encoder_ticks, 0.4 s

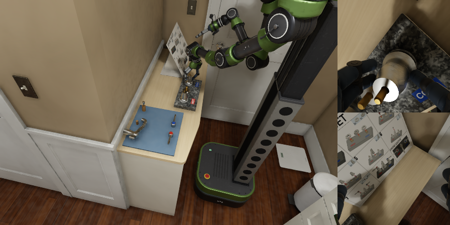R joints 51 -15 138 44 -88 82, 391 -467 317, 46 -45 -77, -71 -71 0, 126, tips 0 -75 146, 12 74 147, -12 74 147. L joints -52 37 39 23 -79 81, 443 -236 78, 25 17 -95, -78 -54 -30, 44, tips 0 31 146, 12 -31 146, -12 -30 146. Torso joints 813. Base. Camera 333 1028 988, 13 -69 -71, -97 -24 5
2628,1882,3617,2547,1044,2980,126,0,-75,146,12,74,147,-12,74,147,1461,2472,2495,2309,1150,2973,44,0,31,146,12,-31,146,-12,-30,146,813,0,0,2048

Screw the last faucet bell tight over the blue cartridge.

2628,1882,3617,2547,1044,2980,126,0,-75,146,12,74,147,-12,74,147,1462,2476,2487,2209,1392,3662,44,0,31,146,12,-31,146,-12,-30,147,813,0,0,2048
